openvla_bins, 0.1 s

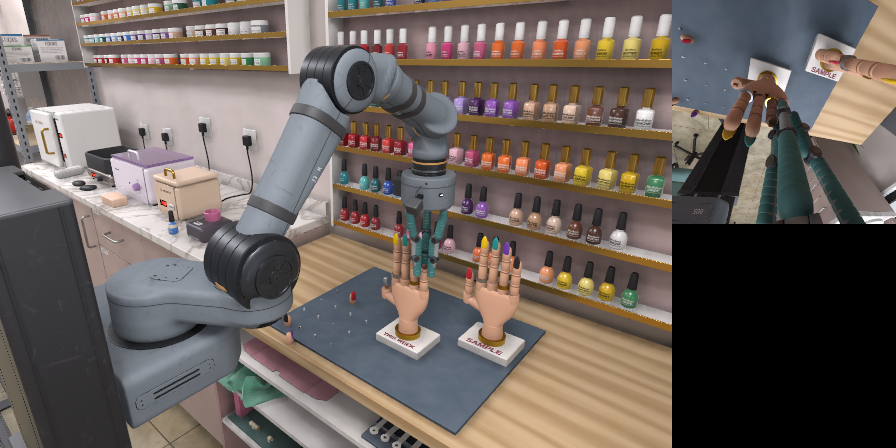R 178 89 932, 3 94 35, 96 -12 26, 16. Base. Camera 620, -2 -93 -36

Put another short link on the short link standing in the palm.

128 128 128 128 128 128 61 128 128 128
